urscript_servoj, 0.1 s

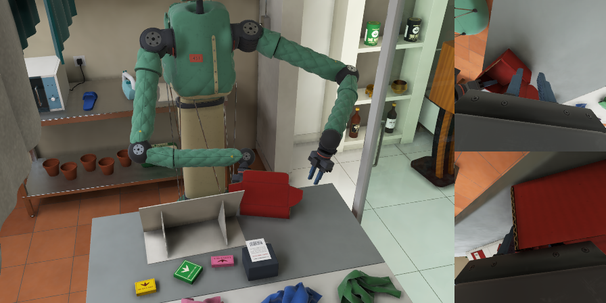R joints 42 17 -83 100 4 -96 99, 670 74 809, 60 -23 -77, 35 94 0, 49. L joints 53 61 -68 98 84 -71 -39, 753 383 943, 3 -29 -96, 95 32 -7, 30. Torso joints 845. Base. Camera 2221 -292 2138, -82 16 -55, 20 98 -2
servoj([0.7311, 0.3036, -1.4416, 1.7480, 0.0745, -1.6783, 1.7218]) # right
rq_move(141) # right
servoj([0.9296, 1.0572, -1.1834, 1.7136, 1.4739, -1.2373, -0.6758]) # left
rq_move(185) # left
set_torso([0.845])
set_base([0.000, 0.000, 0.0000])

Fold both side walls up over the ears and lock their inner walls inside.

servoj([0.7339, 0.3048, -1.4284, 1.7665, 0.0798, -1.7032, 1.7162]) # right
rq_move(106) # right
servoj([0.9291, 1.0602, -1.1833, 1.7200, 1.4717, -1.2359, -0.6715]) # left
set_base([0.000, 0.000, -0.0003])
